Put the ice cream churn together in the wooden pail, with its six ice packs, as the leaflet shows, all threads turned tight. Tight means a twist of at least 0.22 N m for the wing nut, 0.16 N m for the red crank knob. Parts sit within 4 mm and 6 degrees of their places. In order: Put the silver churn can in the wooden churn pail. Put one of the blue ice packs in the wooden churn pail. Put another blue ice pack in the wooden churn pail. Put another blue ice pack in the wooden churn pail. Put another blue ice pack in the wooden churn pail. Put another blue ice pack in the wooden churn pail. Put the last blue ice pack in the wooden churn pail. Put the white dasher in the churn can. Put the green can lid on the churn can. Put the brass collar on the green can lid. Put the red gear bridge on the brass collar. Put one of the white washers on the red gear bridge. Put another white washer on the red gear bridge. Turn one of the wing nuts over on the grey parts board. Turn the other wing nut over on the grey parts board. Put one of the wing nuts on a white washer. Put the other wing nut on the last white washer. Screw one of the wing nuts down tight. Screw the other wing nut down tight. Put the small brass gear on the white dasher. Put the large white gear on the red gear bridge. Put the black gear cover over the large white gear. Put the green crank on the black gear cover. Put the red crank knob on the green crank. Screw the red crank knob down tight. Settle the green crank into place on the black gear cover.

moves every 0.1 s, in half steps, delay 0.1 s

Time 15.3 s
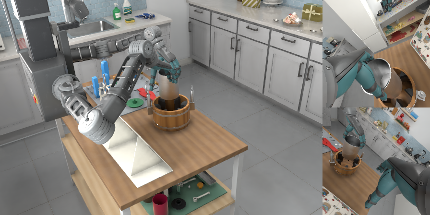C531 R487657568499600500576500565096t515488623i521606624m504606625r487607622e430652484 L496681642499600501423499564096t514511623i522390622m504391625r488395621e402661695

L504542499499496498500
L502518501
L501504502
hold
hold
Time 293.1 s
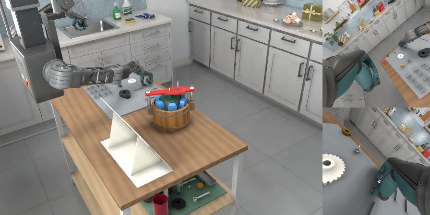C531 R458754759505600495573500569005t518532607i518561607m506544567r490541560e419683659 L352658788500600500409500459000t518461606i519449607m507457568r490459560e250652772

Rt499492499i499509500m500500502r500500502
Rt499491500i499510500m500500504r500499504
Rt499492500i499508500m500500505r500499505
Rt500498501i499506501m500500505
Ri499503501r500500503
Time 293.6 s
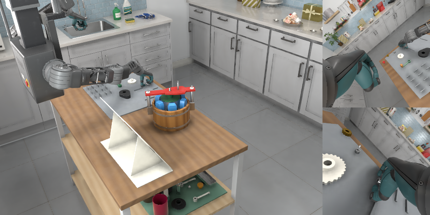C531 R458754759505600495573500569021t517522606i517571607m506544572r490540564e419683659 L351658788500600500409500459000t518461606i519449607m507457568r490459560e250652772

Rt500504499i500497500m500500501r500500501
Rt501506498i501494499m500500497r500500497
Rt500505498r500500497
Rm500500497r500500497
R500500500506498505500t500497501i500503501m500500503r500500503
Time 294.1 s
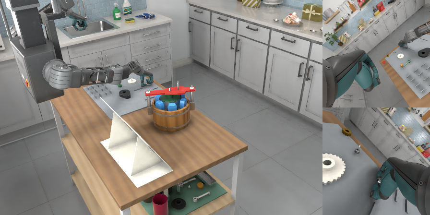C531 R458755759505600494573500569012t517528605i518566606m506544570r490540563e419683659 L351658788500600500409500459000t518461606i519449607m507457568r490459560e250652772

R502498499515496510500i499503502
R505498496522496512500
R503500495525496516500
R501500498528496517500
R501500498528496517500
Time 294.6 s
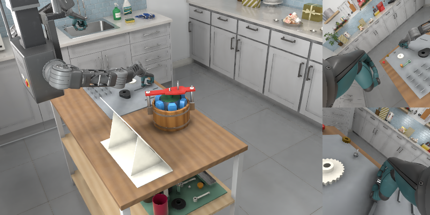C531 R458754760493599515570495571017t517524606i517569608m506544574r490540566e427686649 L352658788500600500409500459000t518461606i519449607m507457568r490459560e250652772

R501502498525494516500
R501504498525494516500
R501504498525496516500t499500501
R501506496525496516500
R501506498520496511500
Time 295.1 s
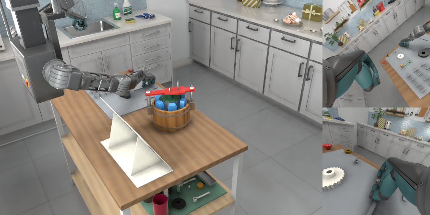C531 R458753760478590537569488572017t518525606i517569608m506544574r490540566e430691640 L352658788500600500409500459000t518461606i519449607m507457568r490459560e250652772

hold
hold
Rt498499501
hold
R499508498492500502500t497499501
R499510498479498508500
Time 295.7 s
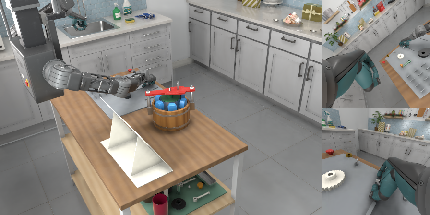C531 R458753760475588540568487572017t518525606i517569608m506544574r490540566e430692639 L352658788500600500409500459000t518461606i519449607m507457568r490459560e250652772

R499510498478498509500
R499508496489498505500
hold
Rt497498501
hold
